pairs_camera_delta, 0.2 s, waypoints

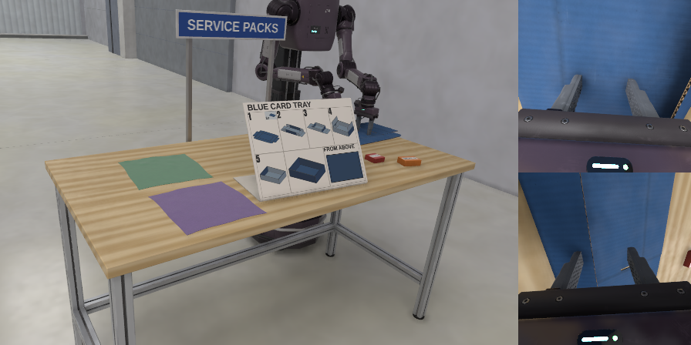R 364 -249 1961, 24 97 -3, 56 -16 -81, 61. L 508 -204 1999, -6 93 37, -60 -33 73, 60. Base. Camera 533, 7 -93 -37

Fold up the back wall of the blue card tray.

R: position x=+2 y=+9 z=-1 rotation rx=-0.5 ry=+0.1 rz=-0.3 grip=-1 | L: position x=-1 y=+10 z=+6 grip=-1 | base forward=+0 left=+0 turn_left=+0.0
